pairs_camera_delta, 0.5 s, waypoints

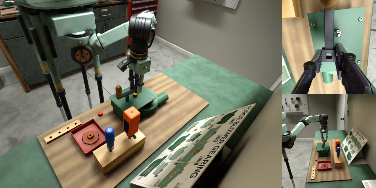R -17 -29 675, -7 73 68, -59 -57 57, 25. Camera 623, 8 -73 -68

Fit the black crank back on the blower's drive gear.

position x=-39 y=-5 z=-9 rotation rx=+0.2 ry=+0.0 rz=+1.2 grip=-25
